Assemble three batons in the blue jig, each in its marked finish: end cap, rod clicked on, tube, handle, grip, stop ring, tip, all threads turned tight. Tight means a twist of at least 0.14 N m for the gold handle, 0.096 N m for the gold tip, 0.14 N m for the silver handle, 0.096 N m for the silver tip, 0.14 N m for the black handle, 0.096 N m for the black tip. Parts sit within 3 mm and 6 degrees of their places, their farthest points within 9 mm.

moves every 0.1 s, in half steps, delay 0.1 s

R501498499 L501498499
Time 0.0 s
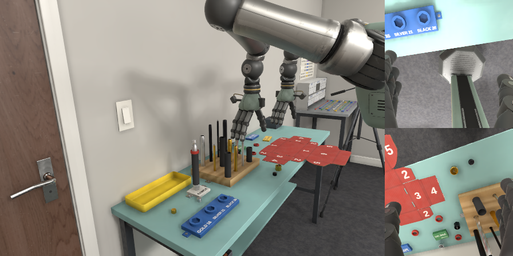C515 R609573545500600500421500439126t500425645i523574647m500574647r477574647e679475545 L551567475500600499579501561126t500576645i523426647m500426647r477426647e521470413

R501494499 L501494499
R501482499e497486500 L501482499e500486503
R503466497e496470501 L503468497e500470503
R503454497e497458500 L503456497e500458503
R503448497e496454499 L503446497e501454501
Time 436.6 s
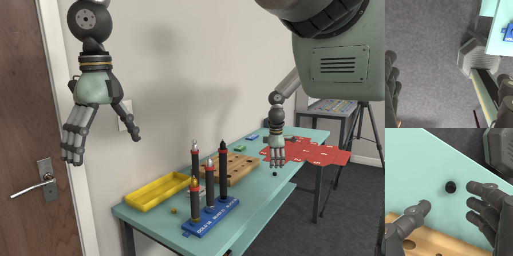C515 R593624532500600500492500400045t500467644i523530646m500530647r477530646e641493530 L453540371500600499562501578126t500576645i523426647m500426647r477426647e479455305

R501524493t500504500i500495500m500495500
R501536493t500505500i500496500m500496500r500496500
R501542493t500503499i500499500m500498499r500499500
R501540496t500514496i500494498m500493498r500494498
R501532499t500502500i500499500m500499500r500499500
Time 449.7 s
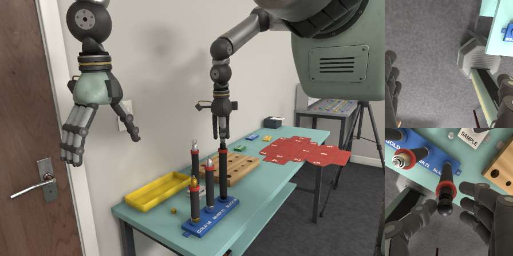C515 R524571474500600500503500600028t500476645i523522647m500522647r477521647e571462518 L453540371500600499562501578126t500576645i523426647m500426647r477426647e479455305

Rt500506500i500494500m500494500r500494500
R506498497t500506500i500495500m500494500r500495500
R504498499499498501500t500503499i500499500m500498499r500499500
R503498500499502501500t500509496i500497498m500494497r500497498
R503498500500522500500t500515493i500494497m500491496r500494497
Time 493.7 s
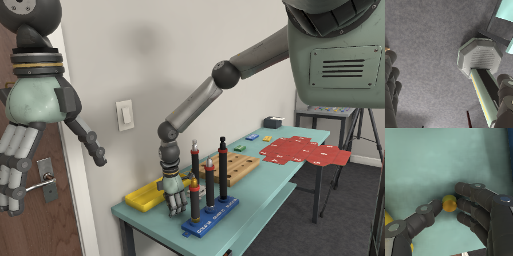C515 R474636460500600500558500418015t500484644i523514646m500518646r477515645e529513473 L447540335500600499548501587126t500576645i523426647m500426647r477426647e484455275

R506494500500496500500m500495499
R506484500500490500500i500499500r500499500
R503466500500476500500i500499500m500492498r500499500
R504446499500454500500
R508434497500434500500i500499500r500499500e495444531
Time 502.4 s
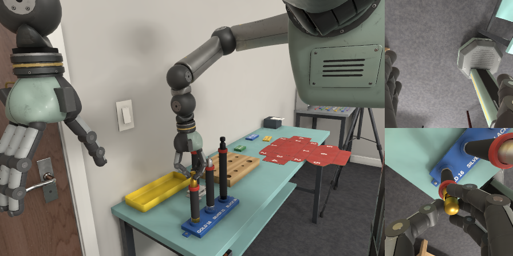C515 R494590438506600500600494493013t500487644i523506643m500518646r477506643e531485490 L447540335500600499548501587126t500576645i523426647m500426647r477426647e484455275

R504502507500616500500e514516517
R506500506501614501500e519520518
R507502504500616500500e523528520
R509502506500616500500e517512517
R510502504500614500500e514504517
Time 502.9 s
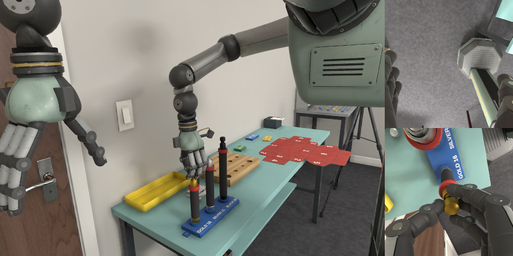C515 R495590439503600494541493409013t500487644i523506643m500518646r477506643e536490496 L447540335500600499548501587126t500576645i523426647m500426647r477426647e484455275

R509502503501614501500
R507502501501614501500
R507502501500614500500e514526506
R507502499500616500500e504506501
R507502499500614500500e500500500
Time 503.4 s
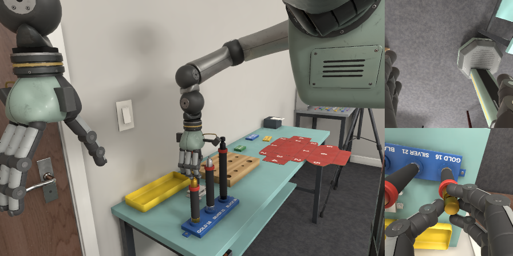C515 R496590438496600494431493428013t500487644i523506643m500518646r477506643e540494499 L447540336500600499548501587126t500576645i523426647m500426647r477426647e484455275

R508502497500612500500
R506502497501612501500e493502493
R506502497501608501500e486496486
R503500497500588500500e483488486
R503500497500564500500e484488487
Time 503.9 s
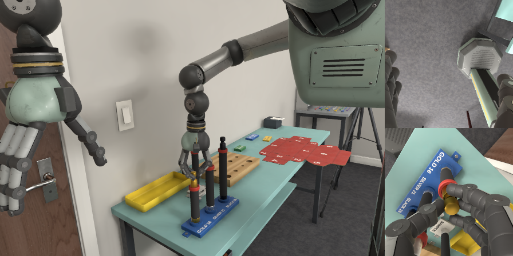C515 R497590438493600499400493506013t500487644i523506643m500518646r477506643e538493497 L447540335500600499548501587126t500576645i523426647m500426647r477426647e484455275

R503502500500534500500
R504502501500512500500
hold
hold
R503498500500500500500
hold
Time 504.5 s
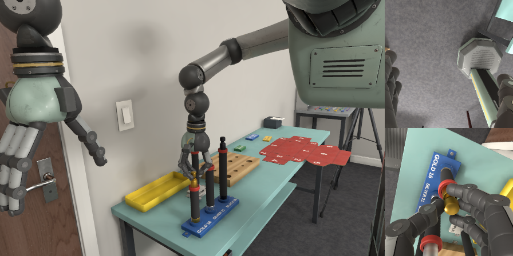C515 R497590437493600501403493523013t500487644i523506643m500518646r477506643e537493496 L447540336500600499549501587126t500576645i523426647m500426647r477426647e484455275

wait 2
R504500501t500509496m500484494
R503502503t500504499m500493498
R501502501t500499500m500500501
R503502500500494500500i500501500m500501500r500501500
R504502501500476500500t500499500
R501500504500454500500t500499500i500502500m500500499r500502500
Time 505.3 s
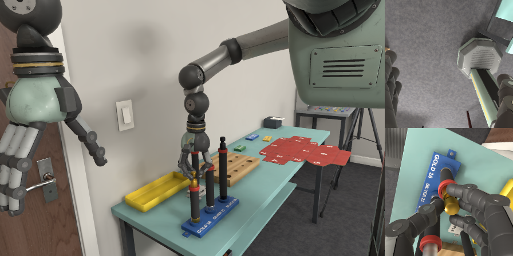C515 R497590437493600500402493519017t500485644i523507643m500520647r477507643e537493497 L447540335500600499548501587126t500576645i523426647m500426647r477426647e484455275

R499498504500424497500t500498499i500503500m500501499r500503500
R497498503500398497500t500493500i500508501m500506500r500508501e494474500
R497496500501388499500t500490500i500511502m500508500r500511502
R497496500501386499500t500492501i500511503m500505501r500511503
R499498499503384497500t500496501i500508502m500501500r500508502e482466485
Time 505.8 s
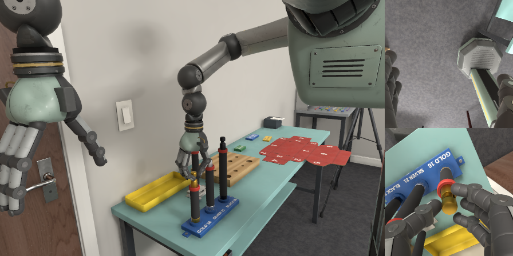C515 R496590438496600497421495439030t500478644i523515645m500526647r477516645e536487496 L447540336500600499549501587126t500576645i523426647m500426647r477426647e484455275

R501498499503386497500m500498500
R501496499504384499500i500503501m500497500r500503501
R503498500504384499500m500497500e480468477 Le497498503
R504498501503382500500
R504498501501384501500e484464479
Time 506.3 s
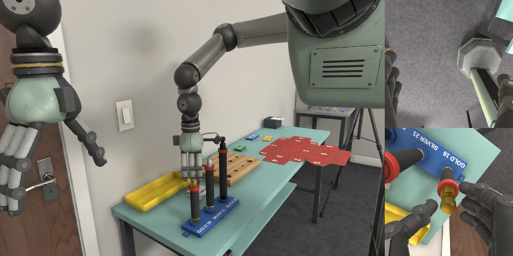C515 R495590438500600498518498402030t500476645i523522647m500524647r477522647e530477491 L447540335500600499548501587126t500576645i523426647m500426647r477426647e484456275

R503498500501386501500m500499500
R501498501501386501500
R504500501500384500500
R504498501500384500500e489466477
R503498500499386501500
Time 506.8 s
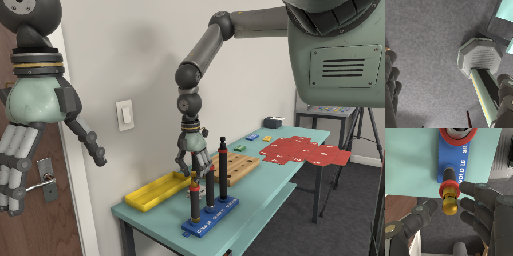C515 R495590438500600500598500482029t500476645i523522647m500523647r477522647e527468485 L447540336500600499548501587126t500576645i523426647m500426647r477426647e484456275

R503498500500386500500
R503498500500384500500
R503498503500384500500e494482486
R503498503500384500500e499500499
R503500503500384500500e499502499
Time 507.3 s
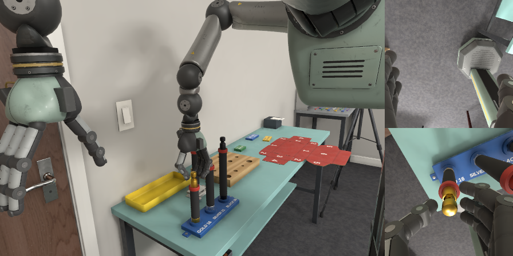C515 R495590438500600500562500578029t500476645i523522647m500523647r477522647e526463481 L447540335500600499548501587126t500576645i523426647m500426647r477426647e484455275

R504500501500384500500e500500500
R503498500500384500500e497502494
R503498500500386500500e497500494
R501498501500390500500
R503498500500410500500e499502499
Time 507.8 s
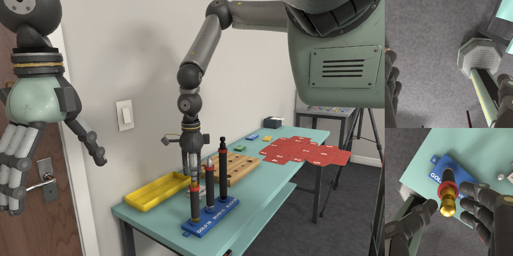C515 R495590438500600500461500592029t500476645i523522647m500523647r477522647e525461480 L447540336500600499549501587126t500576645i523426647m500426647r477426647e484456275

R501498499500436500500
R503500503500468500500
R503500503500490500500
R503498500
hold
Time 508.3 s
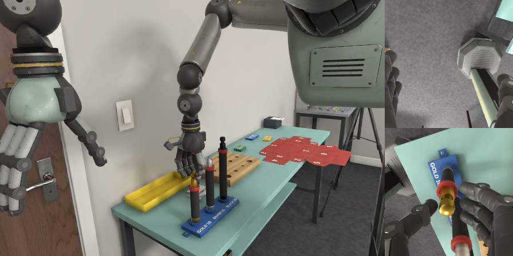C515 R495590438500600500436500577029t500476645i523522647m500523647r477522647e525462480 L447540336500600499549501587126t500576645i523426647m500426647r477426647e484455275

hold
hold
hold
R504498501
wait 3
R506500500t500504500i500496500m500496500r500496500
R507500499t500507500i500492500m500493500r500492500
Rt500510500i500494500m500490500r500494500
R504498499t500505500i500494500m500495500r500494500
